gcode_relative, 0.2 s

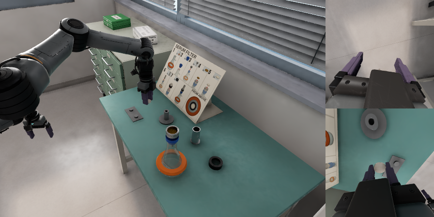R 482 -572 831, 1 0 -100, -83 55 -1, 34. L 462 29 638, 0 0 -100, 0 -100 0, 94. Base. Camera -415 -592 1478, 78 -5 -62, -7 -100 -1

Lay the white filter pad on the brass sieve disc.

T1 G91 G1 X-40.9 Y-10.3 Z24.7 A0.0 B0.0 C0.0 S29.5
